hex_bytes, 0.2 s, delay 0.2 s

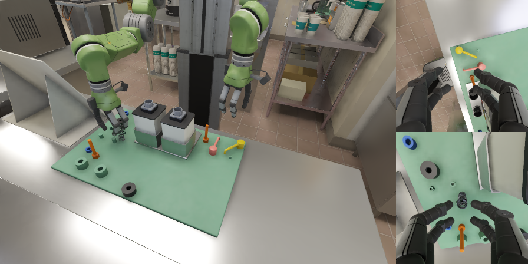R -278 446 545, 0 100 0, 84 0 -54, 32, tips 18 -24 147, 18 24 146, -18 24 146, -18 -24 146. L 133 359 560, 0 100 0, -60 0 -80, 59, tips 18 29 147, 18 -46 152, -18 -30 147, -18 30 146. Base. Camera 1353, 3 64 77, 100 -4 0

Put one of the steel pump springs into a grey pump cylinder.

801800818800800800D2F80081A8008007DA8008007E6800800826800800800800800800800886800800800800800800800800800800800800800800800
